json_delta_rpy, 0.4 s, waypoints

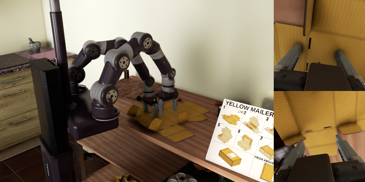R 470 -114 110, 0 1 -100, 100 1 0, 85. L 479 80 15, 5 0 -100, 2 -100 0, 93. Base. Camera -476 -1386 845, 47 80 -36, 85 -52 -3

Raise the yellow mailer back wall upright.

{"right": {"position": {"x": 92.4, "y": 2.7, "z": -17.7}, "rotation": {"roll": 0.0, "pitch": -3.3, "yaw": 1.1}}, "left": {"position": {"x": -1.9, "y": 2.4, "z": -15.6}, "rotation": {"roll": 2.3, "pitch": 0.0, "yaw": -0.3}, "grip": 1.00}, "base": {"forward": 0.0, "left": -0.1, "turn_left": 0.0}}
